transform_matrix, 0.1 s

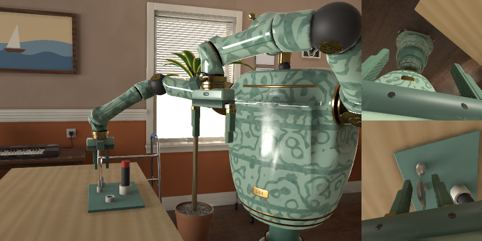R 357 -659 103, -4 0 -100, -91 41 3, 36. L 348 -19 316, 0 0 -100, 0 -100 0, 110. Base. Camera 914 530 432, -64 -76 -10, -77 64 2
right matrix: -0.410 -0.911 -0.036 0.357 -0.912 0.410 0.004 -0.659 0.011 0.035 -0.999 0.103; gripper: 0.036
left matrix: 1.000 0.001 0.000 0.348 0.001 -1.000 0.001 -0.019 0.000 -0.001 -1.000 0.316; gripper: 0.110
base: 0.000 0.000 0.000

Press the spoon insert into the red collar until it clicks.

right matrix: -0.409 -0.912 -0.031 0.358 -0.912 0.410 0.002 -0.658 0.011 0.029 -1.000 0.084
left matrix: 1.000 0.001 0.000 0.348 0.001 -1.000 0.001 -0.018 0.000 -0.001 -1.000 0.316
